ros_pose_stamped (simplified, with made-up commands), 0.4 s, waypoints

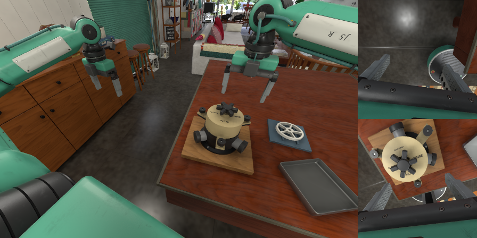R 576 40 315, 0 0 -100, 0 -100 0, 110. L 448 533 265, 0 0 -100, 0 -100 0, 110. Base. Camera 129 43 557, 66 34 -67, 46 -89 0
right_pose: {position: {x: 0.5763, y: 0.0395, z: 0.3148}, orientation: {x: 1.000, y: 0.000, z: -0.001, w: 0.002}}
right_gripper: {position: 0.1100}
left_pose: {position: {x: 0.4480, y: 0.5331, z: 0.2647}, orientation: {x: 1.000, y: 0.000, z: -0.001, w: 0.001}}
left_gripper: {position: 0.1100}
base: {forward: 0.0000, left: 0.0000, turn_left: 0.000}

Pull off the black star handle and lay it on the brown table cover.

right_pose: {position: {x: 0.5978, y: 0.0695, z: 0.2839}, orientation: {x: 0.996, y: 0.094, z: -0.002, w: -0.002}}
right_gripper: {position: 0.1000}
left_pose: {position: {x: 0.4487, y: 0.5327, z: 0.2648}, orientation: {x: 1.000, y: 0.000, z: -0.001, w: 0.001}}
base: {forward: 0.0001, left: -0.0002, turn_left: 0.000}
